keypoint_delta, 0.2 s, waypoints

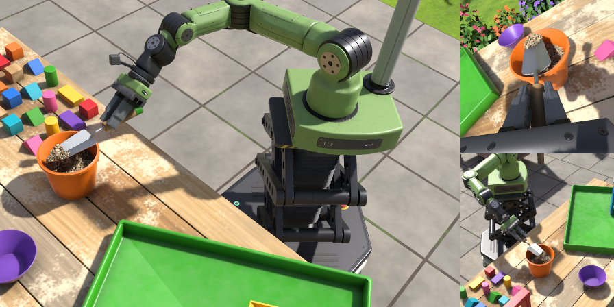R -223 1005 1017, -53 56 -64, -63 25 73, 23. Camera 1165, 6 73 68, 100 -9 0

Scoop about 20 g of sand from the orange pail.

R508499507478489511507478476
